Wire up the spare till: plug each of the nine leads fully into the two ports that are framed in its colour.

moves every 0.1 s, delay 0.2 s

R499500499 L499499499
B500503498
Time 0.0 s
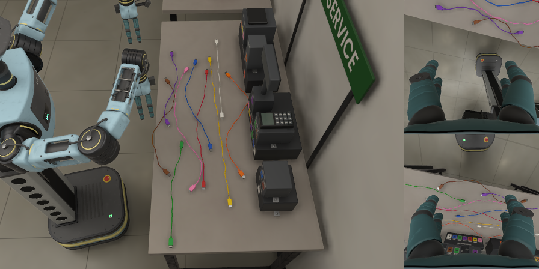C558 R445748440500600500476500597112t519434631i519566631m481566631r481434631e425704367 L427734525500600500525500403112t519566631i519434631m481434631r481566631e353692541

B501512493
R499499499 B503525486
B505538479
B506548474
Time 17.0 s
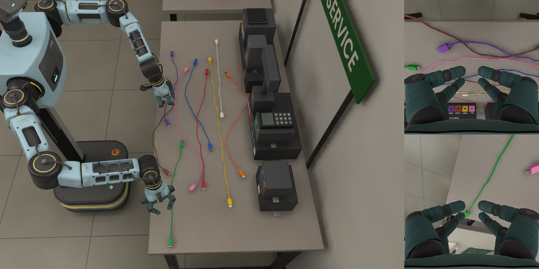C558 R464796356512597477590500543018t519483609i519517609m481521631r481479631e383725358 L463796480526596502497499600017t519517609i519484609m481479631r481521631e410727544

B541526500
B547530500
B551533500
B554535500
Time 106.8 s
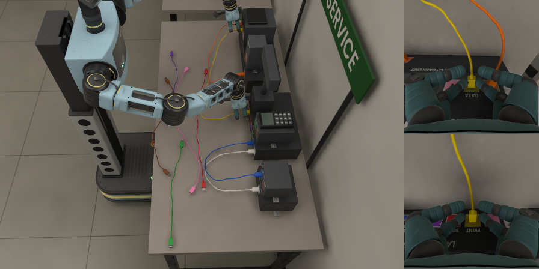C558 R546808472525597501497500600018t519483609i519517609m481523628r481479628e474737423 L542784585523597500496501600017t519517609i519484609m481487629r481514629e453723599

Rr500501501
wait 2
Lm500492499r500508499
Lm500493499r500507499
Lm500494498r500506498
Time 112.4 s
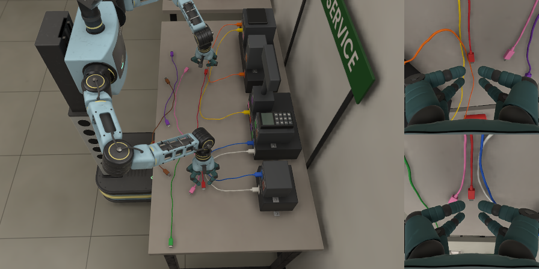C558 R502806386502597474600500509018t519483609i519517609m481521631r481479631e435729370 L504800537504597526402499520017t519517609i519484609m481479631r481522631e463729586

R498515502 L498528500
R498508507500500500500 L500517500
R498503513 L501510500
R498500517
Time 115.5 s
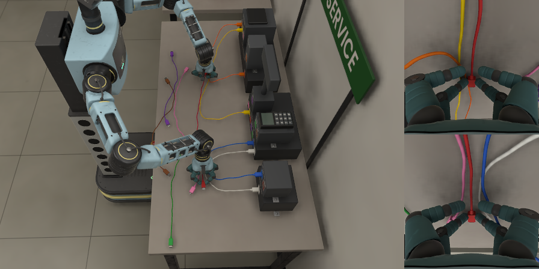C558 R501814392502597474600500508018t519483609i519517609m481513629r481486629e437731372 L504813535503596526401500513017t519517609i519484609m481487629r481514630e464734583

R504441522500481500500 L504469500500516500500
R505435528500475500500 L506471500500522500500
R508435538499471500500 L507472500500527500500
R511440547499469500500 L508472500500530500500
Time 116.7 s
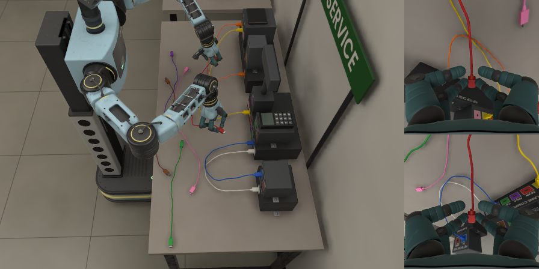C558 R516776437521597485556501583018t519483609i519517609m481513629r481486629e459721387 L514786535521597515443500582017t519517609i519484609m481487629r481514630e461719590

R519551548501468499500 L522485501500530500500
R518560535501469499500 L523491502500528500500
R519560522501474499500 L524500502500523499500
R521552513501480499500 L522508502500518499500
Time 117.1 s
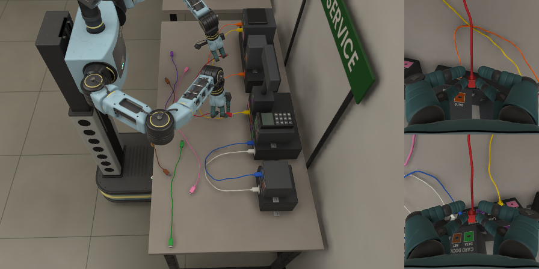C558 R524788457524597494521501598018t519483609i519517609m481513629r481486629e467727399 L522780535525597506476500597017t519517609i519484609m481487629r481514630e460718591

R520538506501487499500 L518512501
R517526501 L513511501500505499500
R510514499 L506507501
L502503500
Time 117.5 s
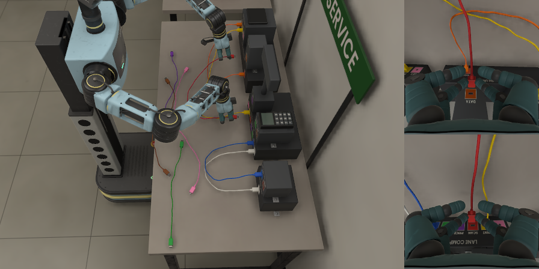C558 R531805462525597500498500600018t519483609i519517609m481513629r481486629e470734405 L529782536526597501496500600017t519517609i519484609m481487629r481514630e462720589

R500501499500500499500
hold
hold
hold
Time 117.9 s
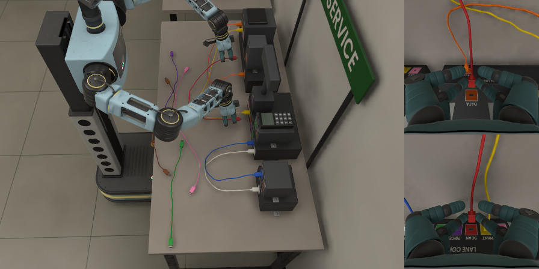C558 R533807462526597501497500600018t519483609i519517609m481513629r481486629e470735406 L531784536526597501497500600017t519517609i519484609m481487629r481514630e462721589

hold
R499500499
R498500498 L499499499
hold
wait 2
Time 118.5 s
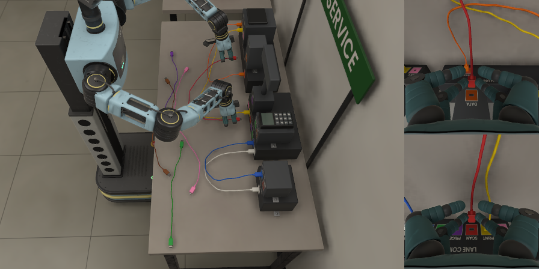C558 R533807462526597501497500600018t519483609i519517609m481513629r481486629e470735405 L531784535526597501497500600017t519517609i519484609m481487629r481514630e462721589

hold
R506499500e503498506 L505499500
R513500500500500501500e506498513 L513499501
R520500501 L520500501
R522500502500500501500 L522500501499500501500
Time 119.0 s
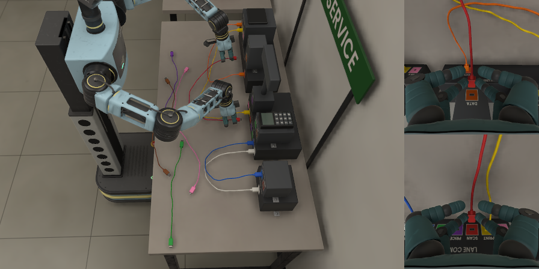C558 R535807462525597501497500600018t519483609i519517609m481513629r481486629e470734407 L532784535526597501497500600017t519517609i519484609m481487629r481514630e463721587

R518499501 L518500501
R512499500 L512499500
R507498500 L507499500500500499500
R504498500 L504499500
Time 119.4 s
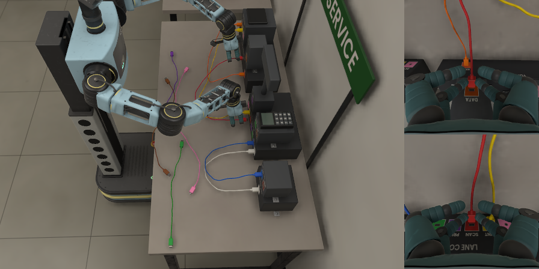C558 R542808462524597501497500600018t519483609i519517609m481513629r481486629e472735412 L540784536525597500497501600017t519517609i519484609m481487629r481514630e465722583

R503499500 L504499500
R503500500 L503499500
R502500500 L502499500
hold
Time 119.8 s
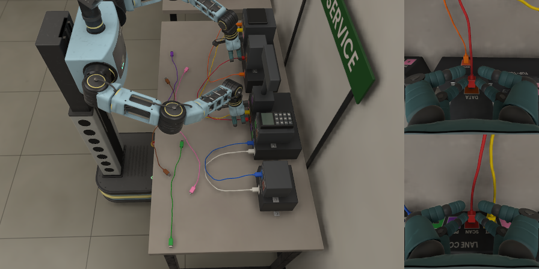C558 R543807462524597501497500600018t519483609i519517609m481513629r481486629e473735414 L541784536525597500497501600017t519517609i519484609m481487629r481514629e466722582

L501500500
hold
hold
R502500500 L502501500
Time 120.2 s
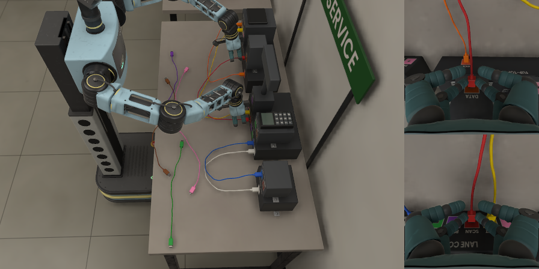C558 R544807462524597501497500600018t519483609i519517609m481513629r481486629e473735414 L541784536526597500497501600017t519517609i519484609m481487629r481514629e466722581

R503500500 L503501500
R504501500 L505501501
R505501500 L506501501
R505502500 L506502501
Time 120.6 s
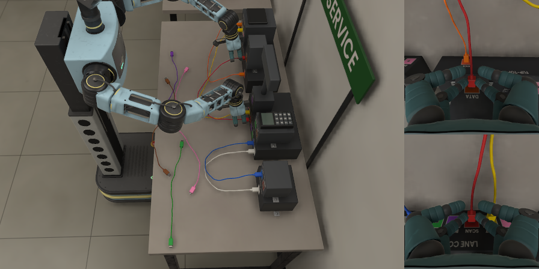C558 R544807462525597501497500600018t519483609i519517609m481513629r481486629e473735415 L542784536526597500496501600017t519517609i519484609m481487629r481514629e466723581

R506502500 L506502500
R506503500 L507503500
R507503500
R507503499 L508503501
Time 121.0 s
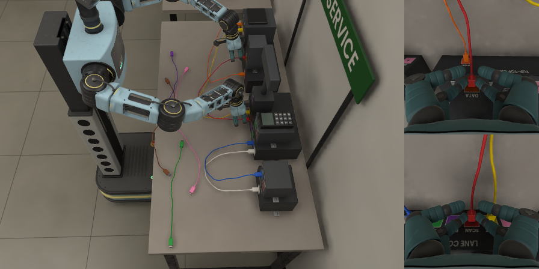C558 R545807462525597501497500600018t519483609i519517609m481513629r481487629e473736416 L542784536526597500497501600017t519517609i519484609m481487629r481514629e467723580

R508503499 L508504501
R508503500 L509504501
R508504500 L509504501
R508504500 L509504501
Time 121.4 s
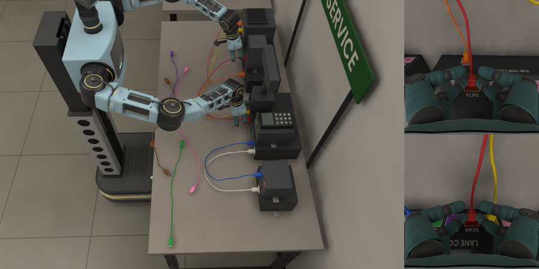C558 R545807462525597501497500600018t519483609i519517609m481513629r481487629e473736417 L543784536526597500497501600017t519517609i519484609m481487629r481514629e467723579

hold
R507503499
hold
hold
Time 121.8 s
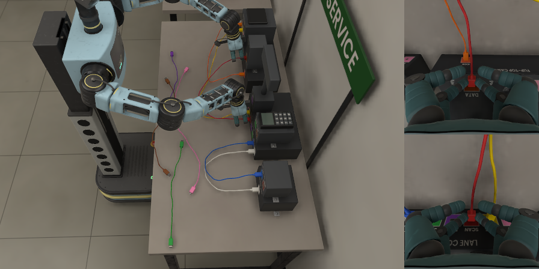C558 R545807462525597501497500600018t519483609i519517609m481513629r481487629e473736418 L543784536526597500497501600017t519517609i519484609m481487629r481514629e467723578

R502503498501498495500
R498504498502497491500
R499504498502497491500
R501504499
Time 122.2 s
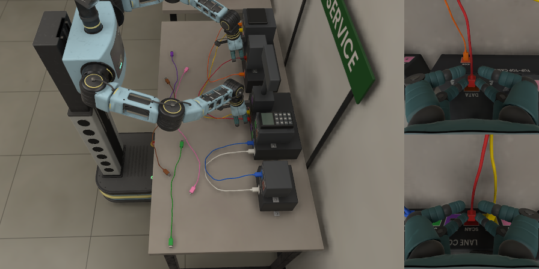C558 R545807462530596502495500600018t519483609i519517609m481513629r481487629e473736414 L544784536526597500497501600017t519517609i519484609m481487629r481514629e467723578

R504502500
R505502500
R505502500
R506502500
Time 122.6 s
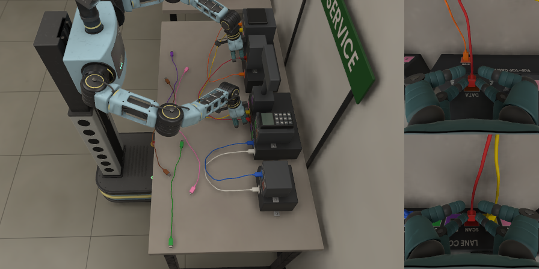C558 R545808462534594503494499600018t519483609i519517609m481513629r481486629e472736412 L544784536526597500496501600017t519517609i519484609m481487629r481514629e467723579

R506503500
R507503500
R508503500
R508503500
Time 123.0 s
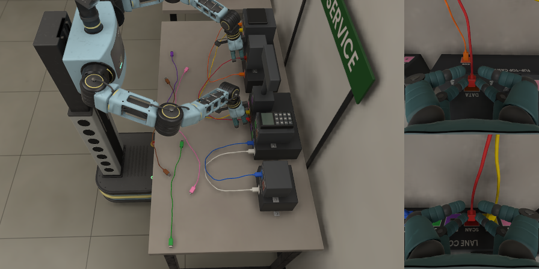C558 R545808462534594503494499600018t519483609i519517609m481513629r481487629e472736412 L544784536526597500497501600017t519517609i519484609m481487629r481514629e467723578

R508503500
R509503500
hold
hold
hold
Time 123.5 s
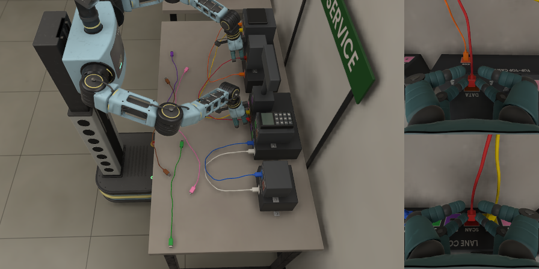C558 R546808462534594503494499600018t519483609i519517609m481513629r481487629e472737413 L544784536526597500497501600017t519517609i519484609m481487629r481514629e467723578

hold
hold
R507504500
R508505500
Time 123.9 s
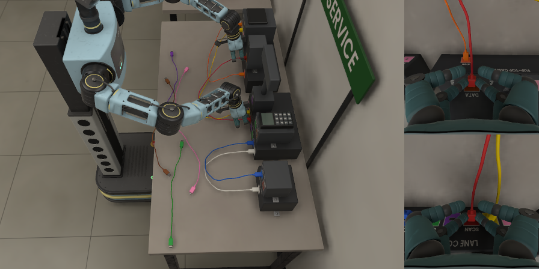C558 R546808462534594503494499600018t519483609i519517609m481513629r481487629e472737413 L544784536526597500497501600017t519517609i519484609m481487629r481514629e467723578

hold
hold
hold
R503501499 L502501500
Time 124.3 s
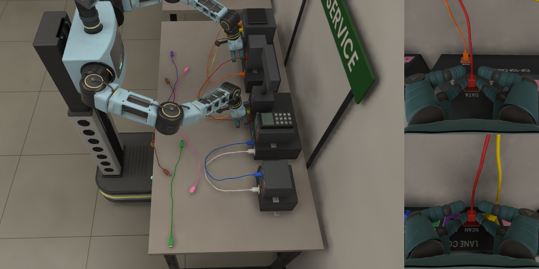C558 R547809462534594503494499600018t519483609i519517609m481513629r481487628e472737414 L544784536526597500497501600017t519517609i519484609m481487629r481514629e468723578

R499499499 L498499500
R499499499 L498499500e499495505
R499499500 L498499500
hold
hold
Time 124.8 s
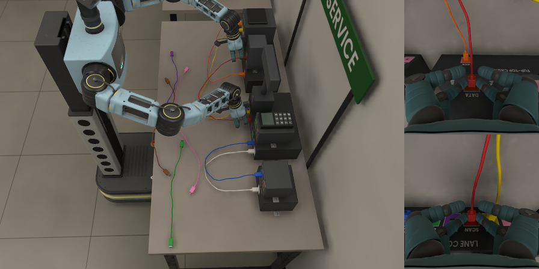C558 R546809462534594503494499600018t519483609i519517609m481513629r481487628e472736412 L543784536526597500497501600017t519517609i519484609m481487629r481514629e467722580

hold
Rm500507499r500492499
Rm500506498r500493498
Rm500506498
Rm500508500r500494500
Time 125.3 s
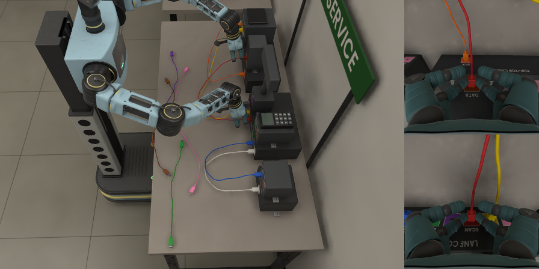C558 R546808462533594503494499600018t519483609i519517609m481514629r481486629e472736412 L543784536526597500496501600017t519517609i519484609m481487629r481514629e467722580

Rm500504502r500497502
Rm500501503r500500503
Rm500498502
Rm500499502r500501502
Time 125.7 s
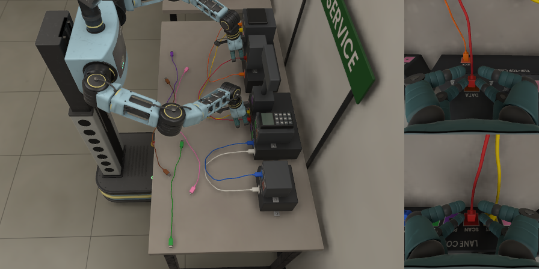C558 R546809462533594503494499600018t519483609i519517609m481522628r481478628e472736412 L543784536526597500496501600017t519517609i519484609m481487629r481514629e467722580

hold
Rr500500501
Rm500500501
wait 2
Lm500492499r500508499
Lm500494498r500507498
Lm500494498
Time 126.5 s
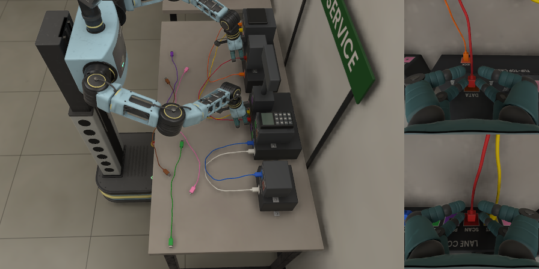C558 R546808462533594503494499600018t519483609i519517609m481521631r481479631e472736412 L543784536526597500496501600017t519517609i519484609m481487629r481514629e467722580

Lm500492500r500507500
Lm500496502r500503502
Lm500498503r500500503
hold
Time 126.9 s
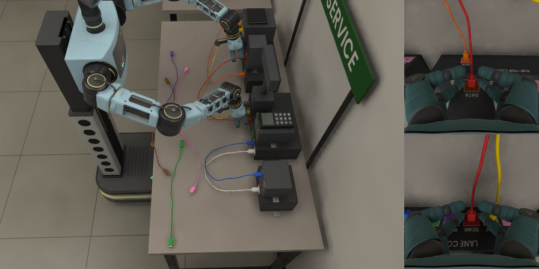C558 R546808462533594503494499600018t519483609i519517609m481521631r481479631e472736412 L543784536526597500496501600017t519517609i519484609m481479628r481522628e467722580

hold
Lm500501501
hold
hold
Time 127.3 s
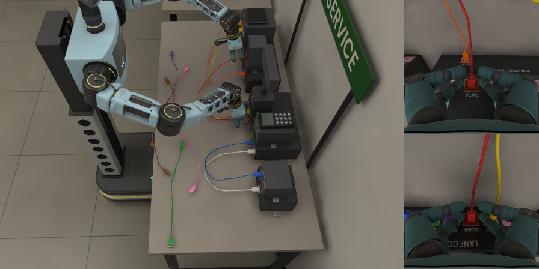C558 R546809462533594503494499600018t519483609i519517609m481521631r481479631e472736412 L543784536526597500496501600017t519517609i519484609m481479631r481521631e467722580

R494492499 L496495500
R489483499500502500500 L493491500
R484468496500506500500 L488486500
R480456492500513501500 L482484501500498500500
R479444486500522501500e496473482 L473484502500495500500
R478439480500531502500e496470484 L465487504500490500500e488492520
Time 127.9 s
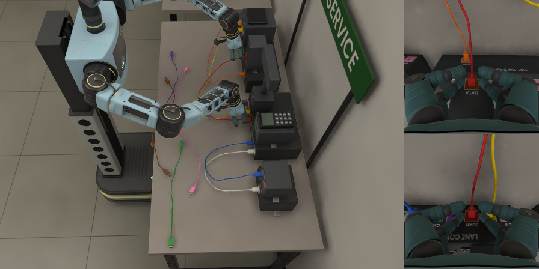C558 R543802461534594502498499600018t519483609i519517609m481521631r481479631e471732407 L541781536526597500496501600017t519517609i519484609m481479631r481521631e465720583

R475443471500536502500 L458490505500485500500e486490521
R470452462500538502500 L453493506500481501500
R466466453500539502500 L450495506500478501500
R463478447500539502500 L449496506500476501500
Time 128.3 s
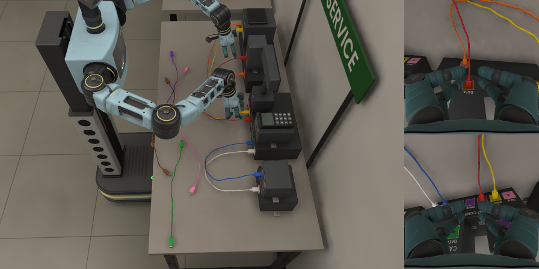C558 R536783454531595491532498595018t519483609i519517609m481521631r481479631e468723399 L530777537526596503484501599017t519517609i519484609m481479631r481521631e460717591

R462489444500539502500 L448498506501476501500
R463495442501539502500e474498468 L449499507501476501500
R463498442501539502500e471498469 L449501507501476501500
R463499441501540502500 L449504508500475501500
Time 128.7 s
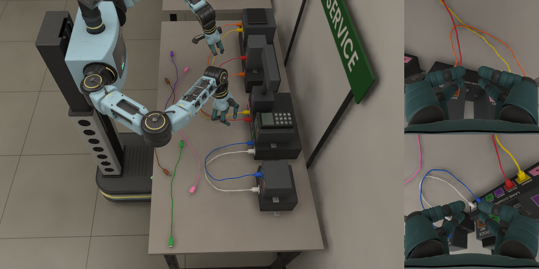C558 R523775436524595480570498571018t519483609i519517609m481521631r481479631e459721388 L512776539524596510458501591017t519517609i519484609m481479631r481521631e455716597

R463501440501540502500 L450510507500475501500
R464501439501539502500 L452515507500476501500e491506509
R464507439501539502500 L457524506500476501500e495507505
R465514440501539502500 L463530506500477501500
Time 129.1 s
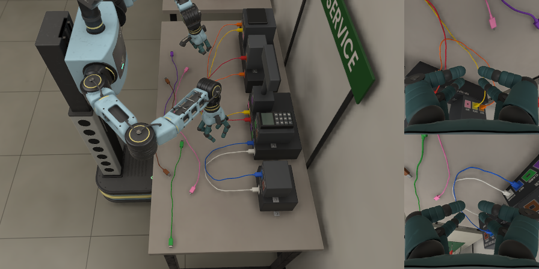C558 R511775416511596474594498533018t519483609i519517609m481521631r481479631e447721377 L495777542520596516434501575017t519517609i519484609m481479631r481521631e450717602

R468526444501539501500 L471534504500479501500
R473536450501538501500 L478533503500481501500
R480543460501534501500 L484529502500485501500
R485543470500528500500 L488525502500488501500
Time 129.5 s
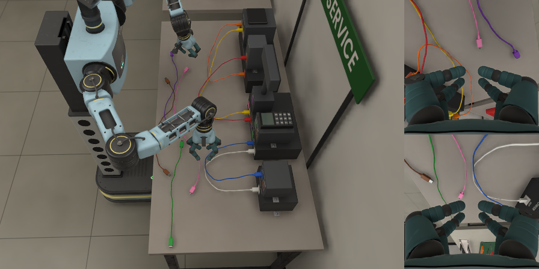C558 R499781396498596473599499488018t519483609i519517609m481521631r481479631e435723370 L483787544515597521417501556017t519517609i519484609m481479631r481521631e450721603

R490536480500520500500 L491518502500492500500
R493526488500514500500 L494513502500495500500
R496514494 L495507502
R497506498500503499500
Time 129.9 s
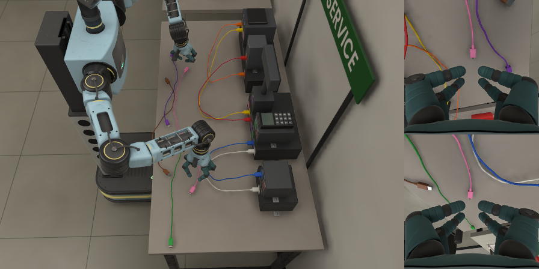C558 R495795386489597476590500457018t519483609i519517609m481521631r481479631e432726369 L480796544511597523410500544017t519517609i519484609m481479631r481521631e450725602

hold
R499499501
hold
hold
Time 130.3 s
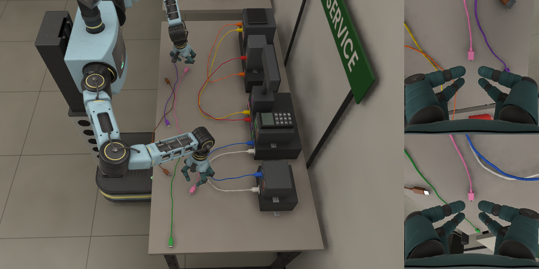C558 R494798385488597477588500453018t519483609i519517609m481521631r481479631e431726369 L479797545511597524410500543017t519517609i519484609m481479631r481521631e450725602

hold
hold
R499498502 L500500501
hold
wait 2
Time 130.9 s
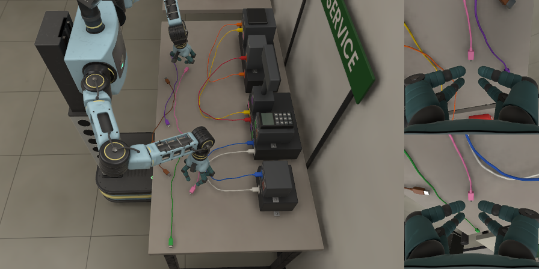C558 R494797385488597477588500453018t519483609i519517609m481521631r481479631e432726369 L479797545511597524410500543017t519517609i519484609m481479631r481521631e450725602

hold
R499510500 L496508495
R499520500 L494517489
R499530501 L493532486500501500500e514513486
R499533501500501500500 L494541486e514518484
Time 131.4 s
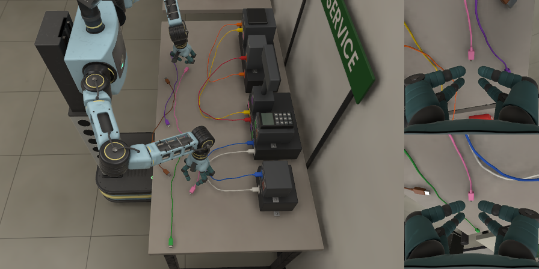C558 R494799385488597477588500453018t519483609i519517609m481521631r481479631e432727369 L479798544511597524410500543017t519517609i519484609m481479631r481521631e451726601

R499532501 L496541491e511517486
R499527501 L497532496
R498520500 L498519500
R498513501 L498508501
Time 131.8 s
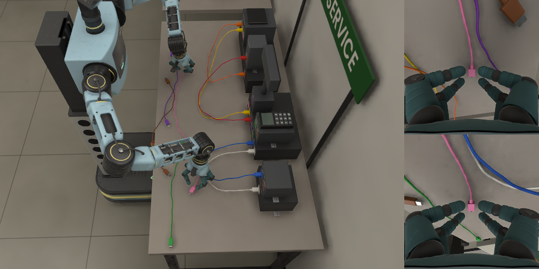C558 R494810385487597477588500452018t519483609i519517609m481521631r481479631e435730370 L477811540511596524410499543017t519517609i519484609m481479631r481521631e456732596

R498507501
hold
hold
hold
